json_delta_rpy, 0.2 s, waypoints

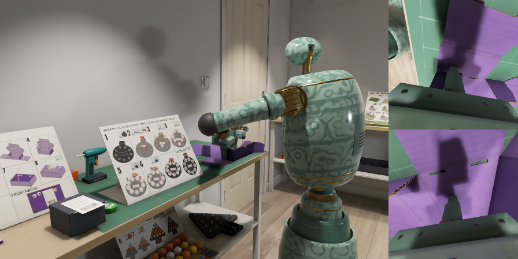R 509 -61 817, 0 23 -97, -100 0 0, 0. L 456 117 825, 7 -21 -97, 100 1 7, 0. Base. Camera -358 1374 1249, 62 -77 -18, -78 -62 -1

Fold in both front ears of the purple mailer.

{"right": {"position": {"x": -1.4, "y": -0.5, "z": -11.5}, "rotation": {"roll": -0.1, "pitch": 0.6, "yaw": -0.1}}, "left": {"position": {"x": 8.5, "y": -22.7, "z": -0.1}, "rotation": {"roll": -0.3, "pitch": 3.9, "yaw": -0.8}}}
